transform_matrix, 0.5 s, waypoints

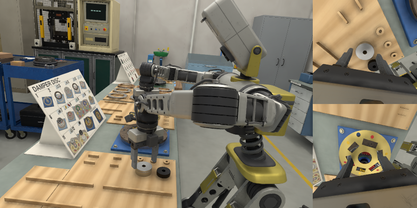R 411 -144 103, 0 -1 -100, -95 -30 1, 72. L 402 159 43, 0 0 -100, -82 -57 0, 70. Base. Camera 412 813 457, -5 -95 -30, -100 3 8
right matrix: 0.305 -0.952 -0.004 0.411 -0.952 -0.305 -0.006 -0.144 0.004 0.005 -1.000 0.103; gripper: 0.072
left matrix: 0.569 -0.822 -0.001 0.402 -0.822 -0.569 0.003 0.159 -0.003 -0.001 -1.000 0.043; gripper: 0.070
base: 0.000 0.000 0.000

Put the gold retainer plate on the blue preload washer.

right matrix: 0.415 -0.910 0.001 0.411 -0.910 -0.415 -0.005 -0.092 0.005 0.001 -1.000 0.102; gripper: 0.062
left matrix: 0.569 -0.822 -0.001 0.401 -0.822 -0.569 0.002 0.159 -0.002 0.000 -1.000 0.043
